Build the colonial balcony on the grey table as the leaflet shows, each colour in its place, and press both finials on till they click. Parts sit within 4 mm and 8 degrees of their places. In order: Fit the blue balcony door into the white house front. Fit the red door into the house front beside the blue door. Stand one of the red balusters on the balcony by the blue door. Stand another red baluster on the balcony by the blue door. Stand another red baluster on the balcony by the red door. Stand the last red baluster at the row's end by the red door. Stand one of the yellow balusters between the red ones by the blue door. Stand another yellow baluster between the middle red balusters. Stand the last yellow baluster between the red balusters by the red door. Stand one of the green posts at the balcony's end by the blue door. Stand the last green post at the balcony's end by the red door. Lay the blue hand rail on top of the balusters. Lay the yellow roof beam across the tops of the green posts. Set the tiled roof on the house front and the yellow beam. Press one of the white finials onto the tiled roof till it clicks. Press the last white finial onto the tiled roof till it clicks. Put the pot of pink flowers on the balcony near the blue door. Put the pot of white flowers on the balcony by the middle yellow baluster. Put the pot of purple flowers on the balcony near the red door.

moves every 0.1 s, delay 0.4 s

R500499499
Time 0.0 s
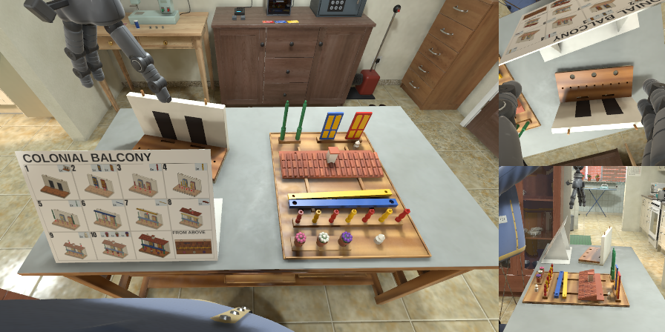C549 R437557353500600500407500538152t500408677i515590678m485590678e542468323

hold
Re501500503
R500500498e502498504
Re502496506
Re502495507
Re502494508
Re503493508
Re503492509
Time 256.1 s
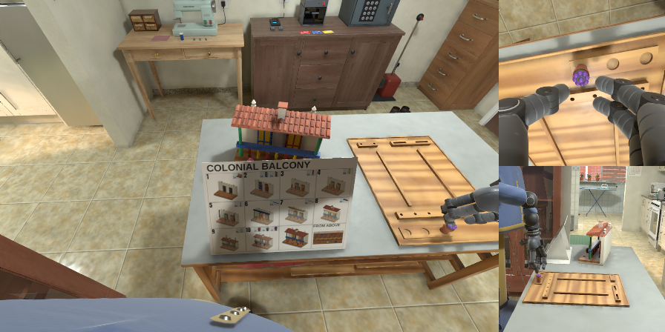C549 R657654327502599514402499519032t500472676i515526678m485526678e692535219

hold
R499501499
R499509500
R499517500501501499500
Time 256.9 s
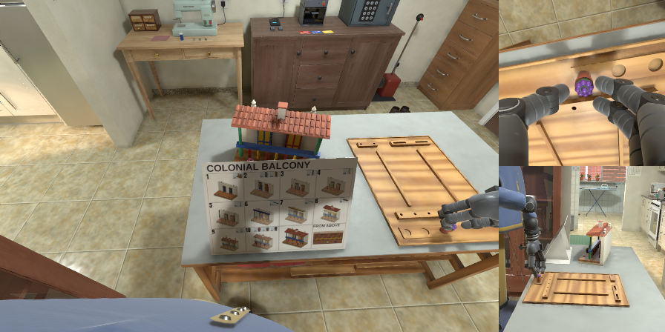C549 R657660327503599514402500520032t500472676i515526678m485526678e692538220

R498498499
hold
hold
Rt500501500i500499500m500499500
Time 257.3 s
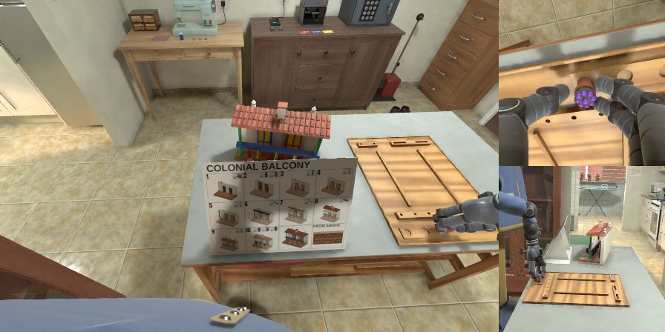C549 R657664327503599515402500520032t500472676i515526678m485526678e692539221

Rt500509500i500490500m500491500
Rt500501500i500498500m500499500
Rt500505499i500496499m500496499
Rt500501500i500494500m500495500
Rt500499500i500495500m500496500
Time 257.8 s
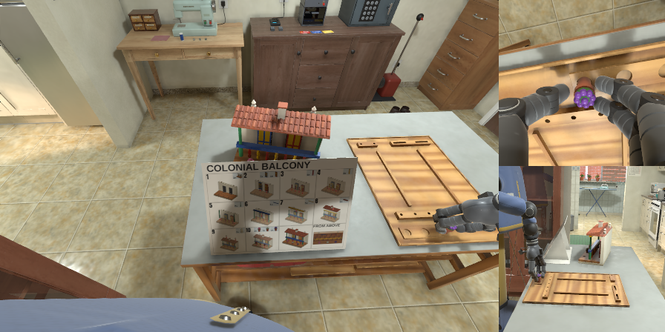C549 R657664326503599515402500520027t500475677i515524678m485524678e692540220

Rt500499500i500501500m500501500
Rt500504499i500500499m500500499
Rt500507498i500497498m500497498
Rt500508497i500494498m500495498
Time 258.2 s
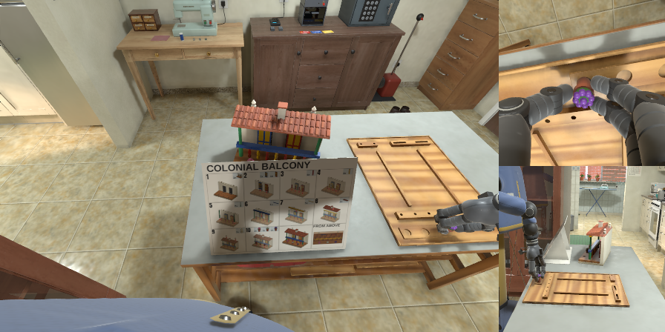C549 R657664326503599515402500520021t500476677i515519679m485520678e693540220

Rt500506498
Rt500506498m500495499
R499497500
R499490501
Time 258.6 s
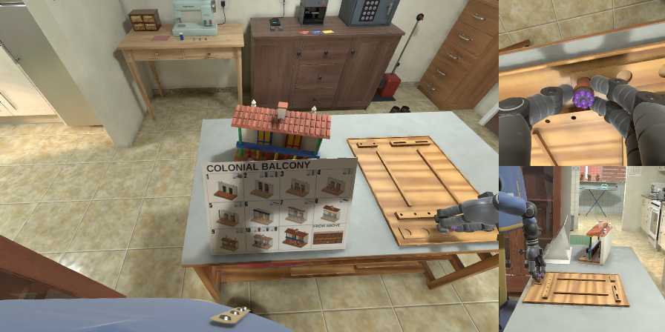C549 R657664326503599515402500520019t500478676i515520678m485520677e692540220

R499481502
R497475504
R493473507e498488506
R483479508
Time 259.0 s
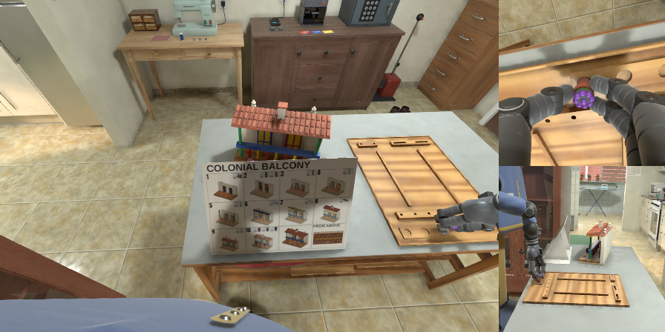C549 R657663327503599515402500520019t500479676i515519678m485520678e692539220

R471489506
R461497509
R456499518e494494541
R454499527e491491550
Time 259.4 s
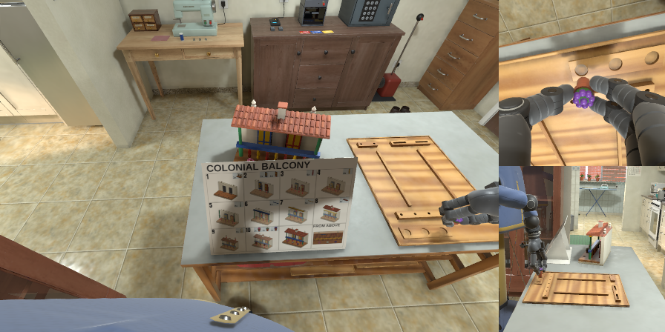C549 R654653329503599515402500520019t500479676i515519678m485520678e692535222

R454497533e488491554
R456497536500499501500e485494555
R458496538e482495555
R458497538e480497554
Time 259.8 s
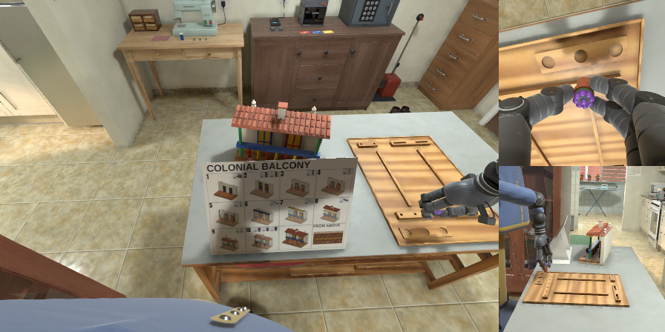C549 R637653337503599515402500520019t500479676i515519678m485520678e689532239

R458497537e479498551
R456497537e477499550
R456497536e475501549
R456498533e474501546
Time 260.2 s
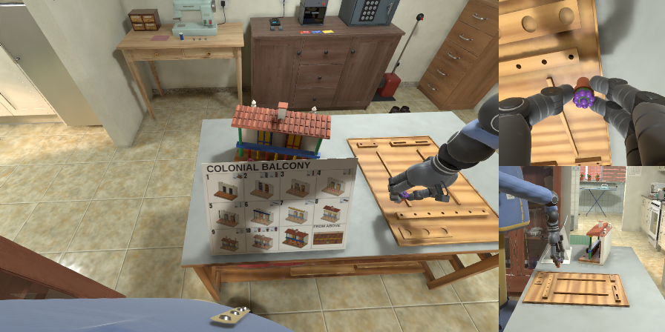C549 R620653352503599514402500520019t500479676i515519678m485520678e682528263

R456497530e473500543
R453499522e472500540
R448498514
R444498508
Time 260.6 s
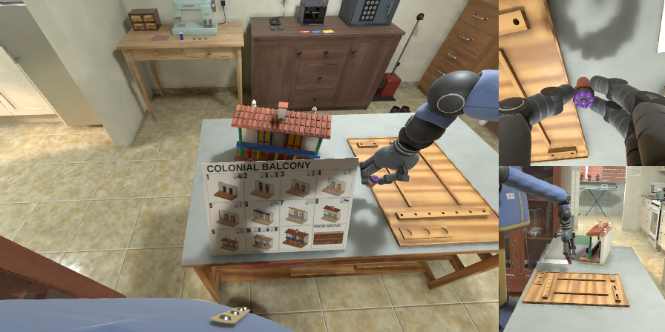C549 R602652367503599514402500520019t500479676i515519678m485520678e671527285

R443498507
R443499507e466502537
R443499508e464501536
R448499507e465502532
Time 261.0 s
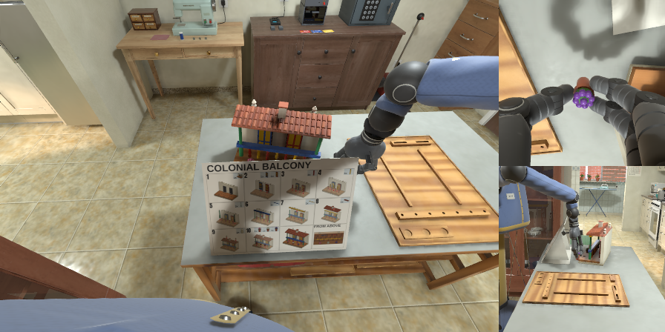C549 R581652374503599515402500520019t500479676i515519678m485520678e658526301

R454499506e469505527
R465499508e476504520
R477501511e483504514
R489504511
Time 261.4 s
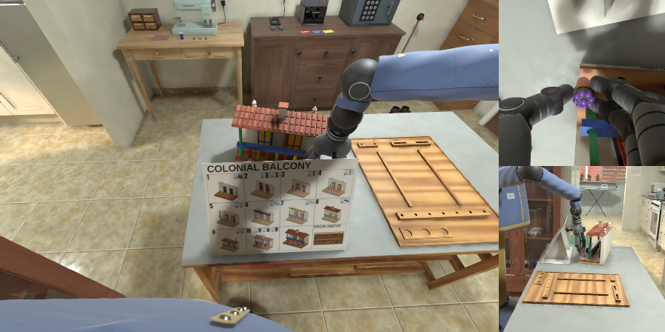C549 R558652378503599515402500519019t500479676i515519678m485520678e643526317

R496508508
R499508504
hold
hold
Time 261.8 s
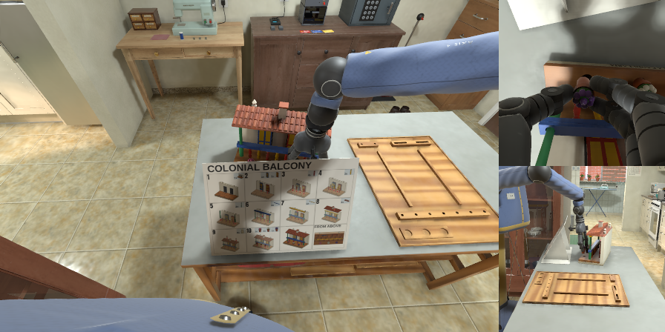C549 R548653382503599515402500519019t500479676i515519678m485520678e634527324

hold
hold
R499499500
R499501500499500500500
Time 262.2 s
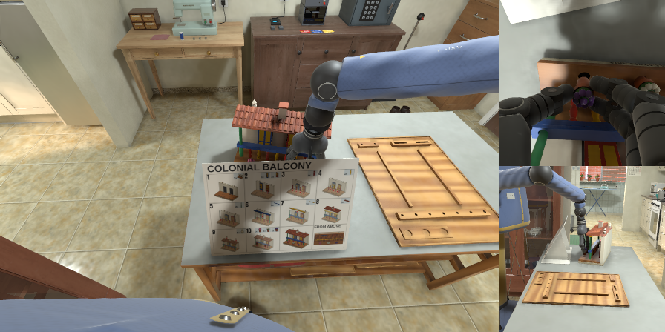C549 R547656383503599515402500519019t500479676i515519678m485520678e634529324

R498504499
R498505499499500501500
R498505499
R499504499
R499504499
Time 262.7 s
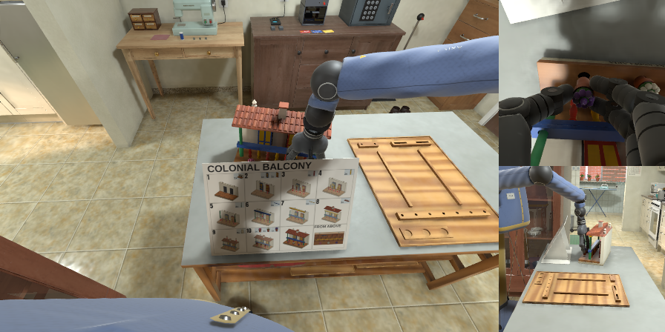C549 R547656383502599514402500519019t500479676i515519678m485520678e633530325

R499504500
R499505500
R499505499
R499505499
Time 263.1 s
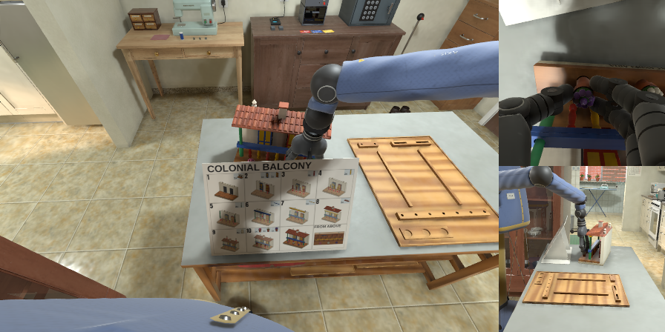C549 R547659383501599513402499519019t500479676i515519678m485520678e634532325

R499503499
hold
hold
Rt500503499i500497499m500497499
